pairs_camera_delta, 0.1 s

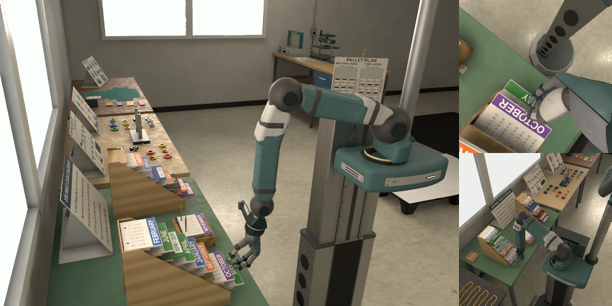R 12 366 1289, -75 65 8, 61 64 47, 14, tips 15 32 125, 21 62 126, 4 61 125. Base. Camera 1750, 2 -92 -38

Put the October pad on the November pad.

position x=-11 y=+5 z=-3 rotation rx=+0.2 ry=-0.3 rz=-0.6 grip=-1 thumb thumb_x=+0 thumb_y=+0 thumb_z=+0 middle middle_x=+0 middle_y=+0 middle_z=+0 | base forward=+0 left=+0 turn_left=+0.0
